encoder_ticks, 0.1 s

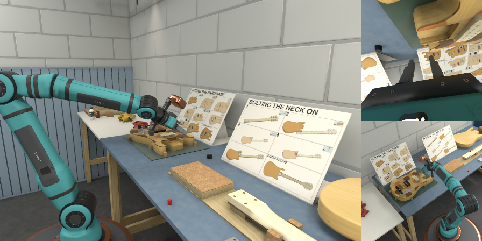R joints 29 -26 131 39 30 -49, 518 -171 100, 79 -8 -60, 10 100 1, 37. Camera -194 -1032 405, 62 76 -22, 77 -63 0
2376,1749,3542,2490,2392,1490,37

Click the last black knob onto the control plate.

2452,1800,3523,2525,2368,1450,38
